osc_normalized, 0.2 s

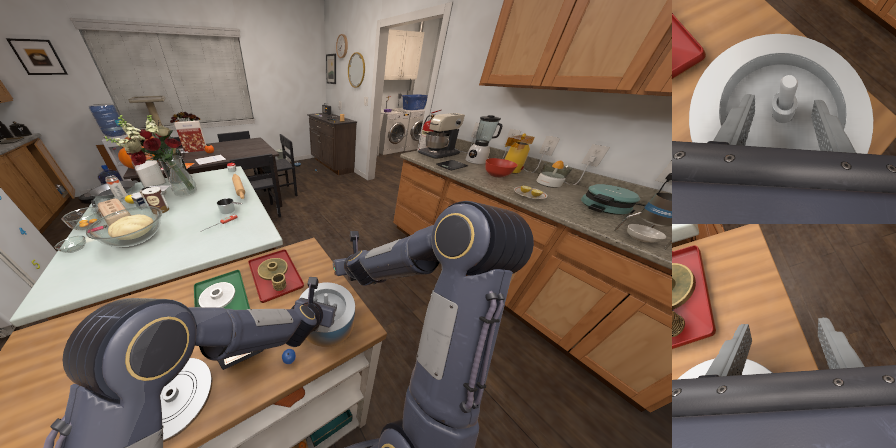R 553 -362 166, 73 -21 -65, -28 -96 0, 66. L 481 -242 102, 52 -55 -65, -73 -69 0, 56. Base. Camera 51 -46 729, 73 -40 -56, -49 -87 0

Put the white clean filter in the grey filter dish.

[0.119, 0.265, -0.064, 0.001, 0.004, 0.107, -0.20, -0.100, 0.205, 0.106, 0.001, 0.001, 0.055, -0.02, 0.000, 0.000, 0.000]
